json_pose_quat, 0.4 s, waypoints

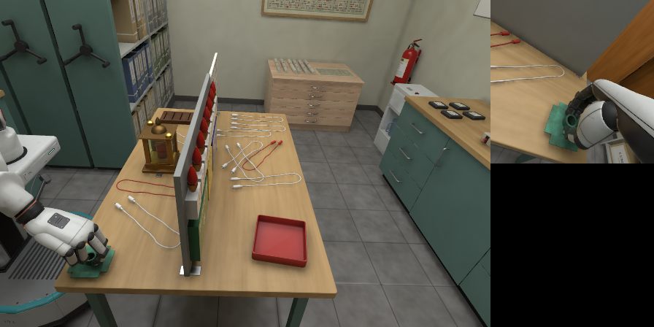R 591 -457 34, 6 1 -100, 99 -16 5, 24, tips 21 45 176, 34 89 177, 9 91 177, -14 58 82, -30 59 74. Base. Camera 993 -990 753, 5 82 -57, 100 -2 6
{"arm": {"position": [0.591, -0.457, 0.034], "rotation": [0.012, 0.760, 0.650, 0.026], "gripper": 0.024, "thumb": [0.021, 0.045, 0.176], "index": [0.034, 0.089, 0.177], "middle": [0.009, 0.091, 0.177], "ring": [-0.014, 0.058, 0.082], "little": [-0.030, 0.059, 0.074]}, "base": [0.000, 0.000, 0.000]}

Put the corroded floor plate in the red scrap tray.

{"arm": {"position": [0.548, -0.424, 0.107], "gripper": 0.009, "thumb": [0.024, 0.066, 0.169], "index": [0.032, 0.079, 0.174], "middle": [0.008, 0.080, 0.173], "ring": [-0.015, 0.061, 0.080], "little": [-0.030, 0.059, 0.073]}}
